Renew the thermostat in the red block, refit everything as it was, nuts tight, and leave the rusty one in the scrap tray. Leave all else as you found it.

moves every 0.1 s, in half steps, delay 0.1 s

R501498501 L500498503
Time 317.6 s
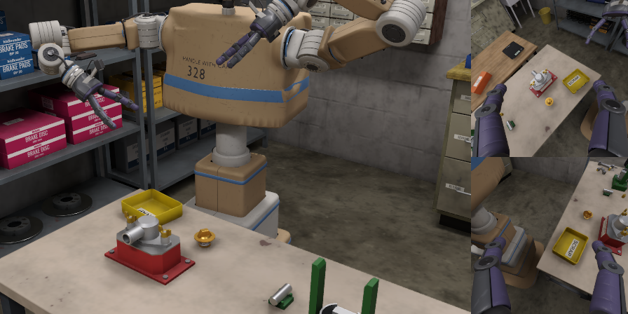C524 R426624602579558481476501403126t500426646i500574647e365591670 L495578564427562473482520596126t500575646i500426647e595557576

B498504497
B493514491
R504496504 B487527482
B482537476
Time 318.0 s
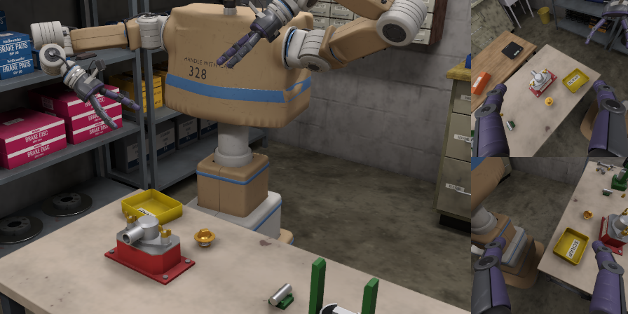C524 R428625603579558480475501403126t500426646i500574647e368591671 L496578564427563474483520597126t500575646i500426647e596557575

B480540474
B483535478
B489523485
B494512492
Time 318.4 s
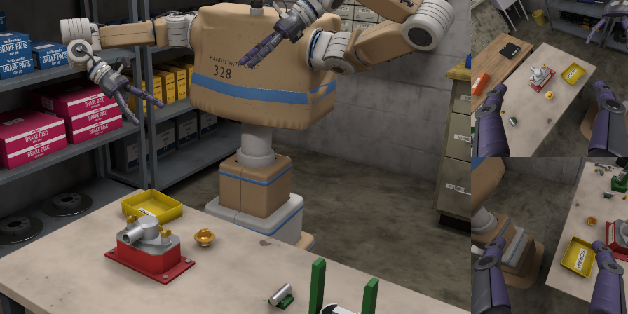C524 R443624607577559475468500405126t500426646i500574647e385591679 L508578563424562479490520597126t500575646i500426647e606557568

B497513494
B497525490
B496538485
B496543483
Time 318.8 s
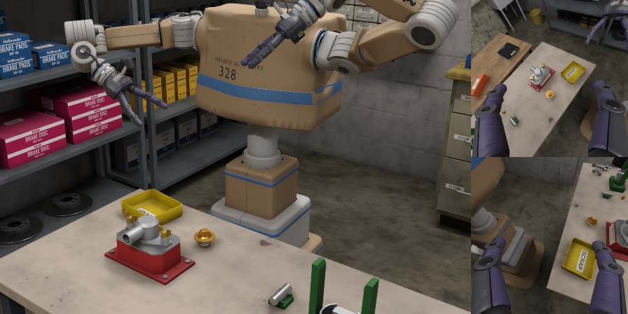C524 R446625607577558472466501406126t500426646i500574647e392591680 L509578561425563481493520598126t500575646i500426647e611557563

B496537485
L496496504 B497525490
B500513495
B503516496
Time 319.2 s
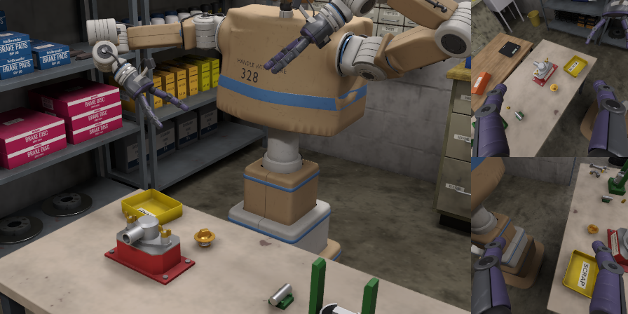C524 R458624602575559470463501407126t500426646i500574647e406591679 L521579554423562484496520598126t500575646i500426647e620557553

B507529493
B509542490
B510544490
B508536492
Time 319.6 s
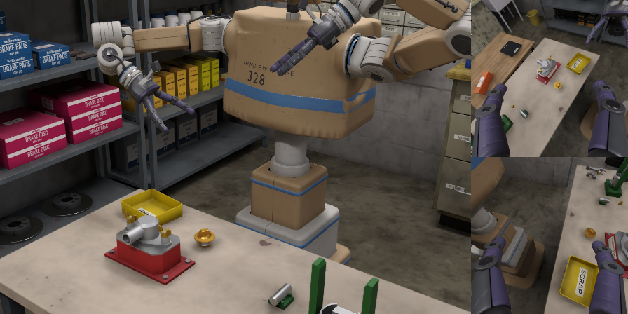C524 R464625594575558468460501408126t500426646i500574647e414591672 L526578545423562486498520598126t500575646i500426647e625557543

B505521495
B504512497
B508517497
B515530494
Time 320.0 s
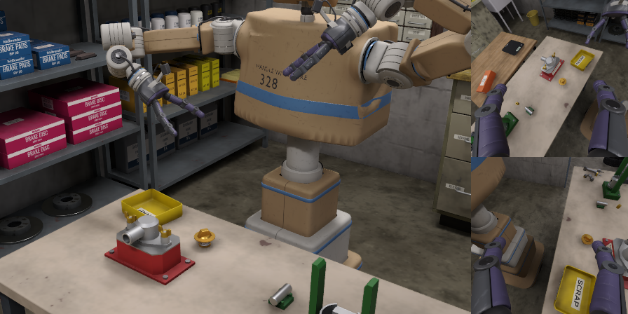C524 R469624589574558467459500409126t500426646i500574647e421591667 L529578539423562487500521598126t500575646i500426647e629556533

B519540492
B521544492
B518538493
B512525495
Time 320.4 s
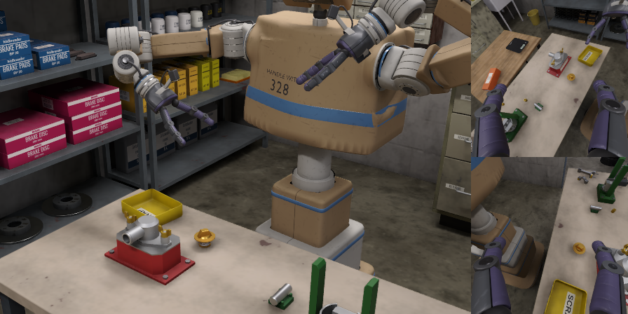C524 R477624572573559466457501410126t500426646i500574647e429591653 L536579521423562489501519598126t500575646i500426647e635557516

B506512498
B508512498
B516523496
B524535493
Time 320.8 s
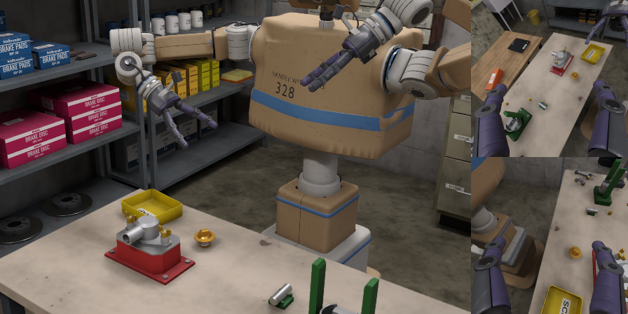C524 R478624569573558464456500410126t500426646i500574647e433591648 L537577517423562489503521598126t500575646i500426647e637556508

B527541492
B527540492
B522533494
B513519496
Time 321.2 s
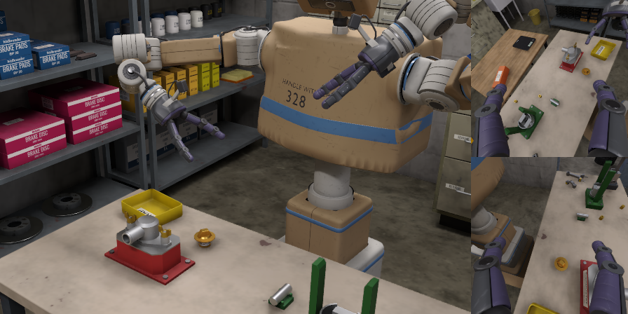C524 R483624549572559464454501411126t500426646i500574647e438591632 L541579495422562491505519598126t500575646i500426647e640557488

B507510498
B511513496
B520524492
B529534488
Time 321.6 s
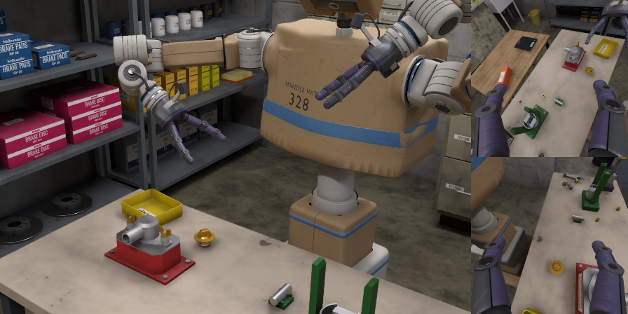C524 R483624545572558462453500412126t500426646i500574647e440591626 L540578491422562491506521598126t500575646i500426647e640556479

B534540487
B532539487
B525531490
B516520493
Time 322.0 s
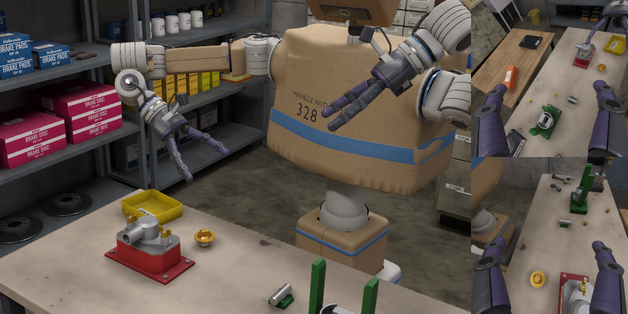C524 R484625525571559460450501413126t500426646i500574647e444591610 L540579469422562495509519598126t500575646i500426647e639557457

hold
hold
hold
hold
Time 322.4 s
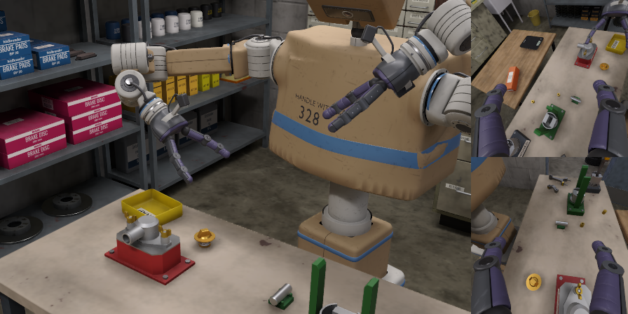C524 R484624523570558459450500414126t500426646i500574647e445591606 L539578467422562495510520597126t500575646i500426647e638556450

hold
L501498499
R501498504497496503500 L501496504
R499496504490490510500
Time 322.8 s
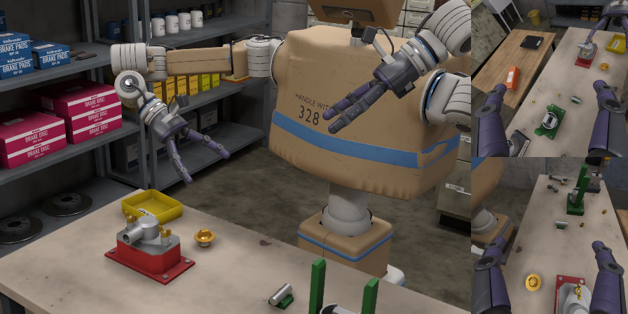C524 R485624522570559460450501413126t500426646i500574647e445591605 L539578466422562495510520597126t500575646i500426647e639557450

R497496503484484516500
R496496501477476523500
R494498500470468527500
R492496500465462533500
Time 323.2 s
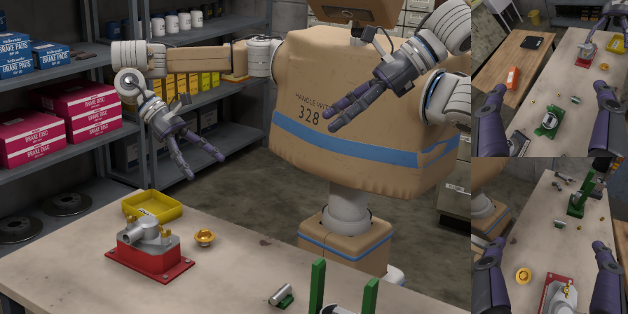C524 R483624523568562461463483408126t500426646i500574647e445589604 L539578466422562495510520597126t500575646i500426647e638557450

R487496501462456538500
R483496503459450541500
R480494503456444544500
R479492504455440548500e506452489
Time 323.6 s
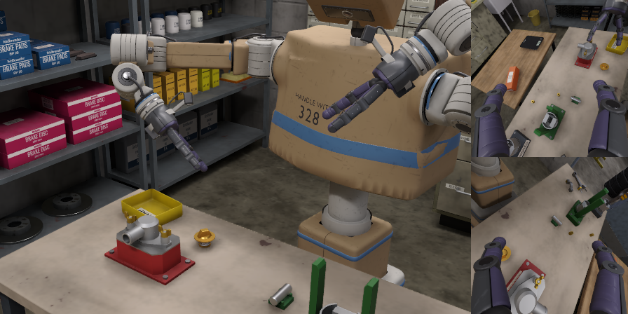C524 R480624523564568464503452413126t500426646i500574647e446583602 L539578466422562495510520597126t500575646i500426647e638557450

R476490504456440550500
R473490507456436550500
R469488508458434548500
R469486508462436547500
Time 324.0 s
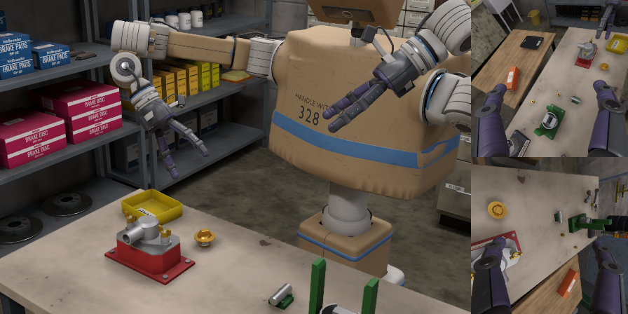C524 R474623523555577467555437445126t500426646i500574647e447574601 L539578466422562495510520597126t500575646i500426647e638557450

R469484508466438542500
R470484510470440541500
R472484511475446537500
R475484511477452534500
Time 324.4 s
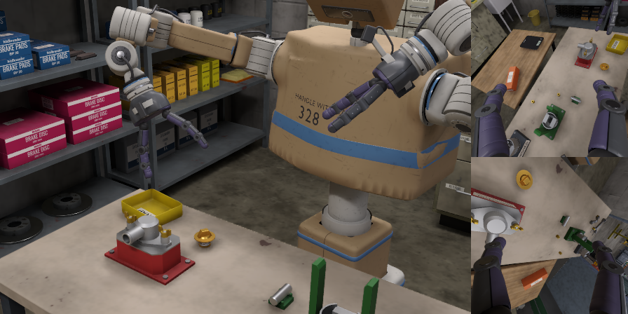C524 R467621525546583469586450491126t500426646i500574647e449566600 L539578466422562495510520597126t500575646i500426647e638557450

R477486508482460527500
R483488508487470521500
R489490506492478514500
R496494504494488508500
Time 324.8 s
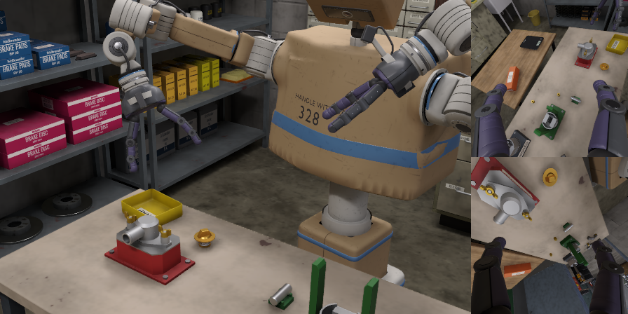C524 R462618526539587470592466520126t500426646i500574647e451561600 L539578466422562495510520597126t500575646i500426647e638557450

R500498503499496504500
hold
hold
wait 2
R503496503
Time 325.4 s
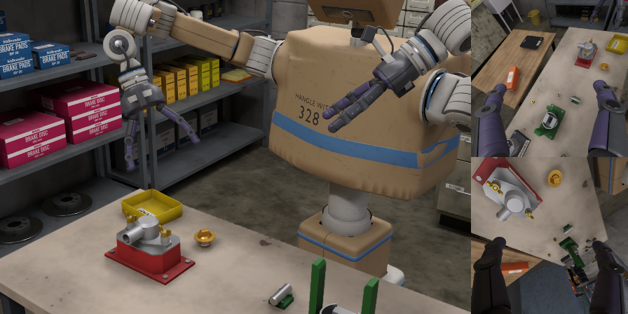C524 R461618526538588470592469524126t500426646i500574647e451560600 L539578466422562495510520597126t500575646i500426647e638557450

R504494504
hold
hold
hold
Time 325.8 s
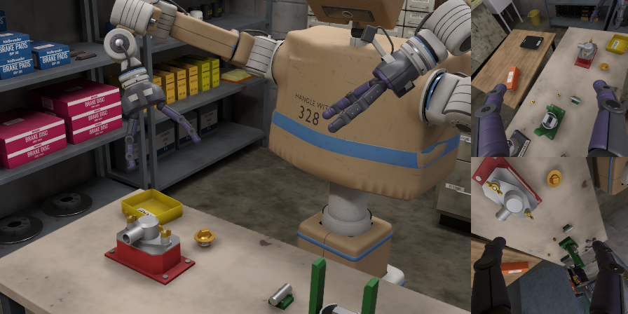C524 R462618526538588470592469524126t500426646i500574647e451560600 L539578466422562495510520597126t500575646i500426647e638557450

R496506504500492506500t500512500i500488500e506488494
R489516506499482513500
R480528506499470521500t500511499i500489499
R473542507501458530500t500507499i500490499e513486467
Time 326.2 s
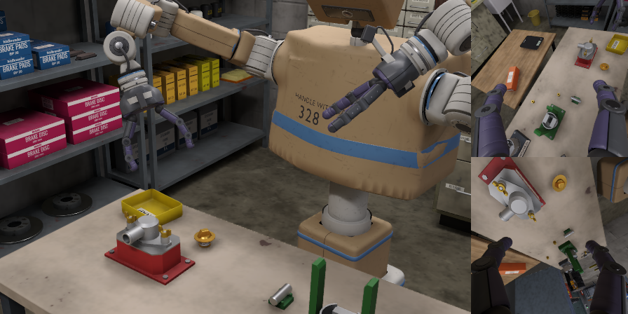C524 R460620527535590472591474532109t500437646i500563647e452558600 L539578466422562495510520597126t500575646i500426647e638557450

R463554509503446537500t500506500i500489500e517484458
R458560511506438540500t500505500i500488500
R456566513509432540500t500506500i500488500
R458568511511432537500t500507500i500488500
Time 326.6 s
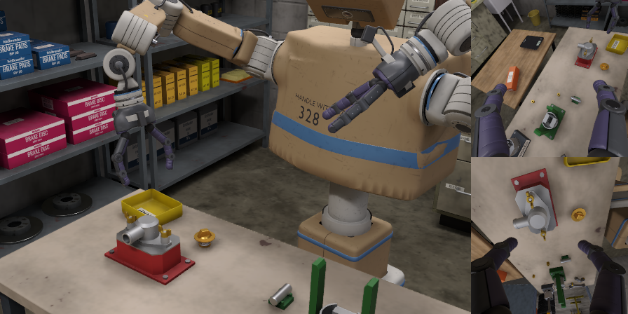C524 R451632528520597486575495566089t500444646i500550647e455556593 L539578466422562495510520597126t500575646i500426647e638557450

R462564510511440531500t500508500i500488500
R467558510511448525500t500508500i500488500
R479544507508464517500t500508500i500488500 L501498504
R489532506506480508500t500508500i500488500e499524476
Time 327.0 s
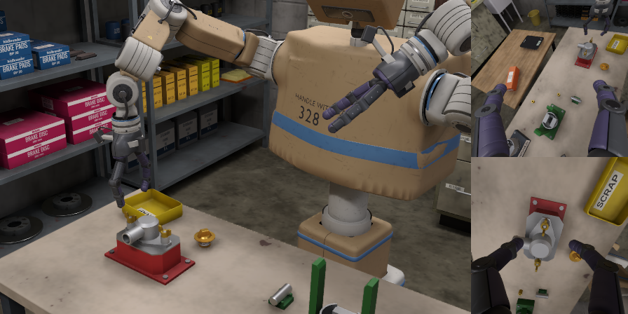C524 R443646530503600498542501591065t500454646i500536647e458557583 L539578466422562495510520597126t500575646i500426647e638557450

R496516504503492506500t500508500i500494500e496520487
R499504504500498503500t500511500i500495500
Rt500512500i500496500
R503498503t500512500
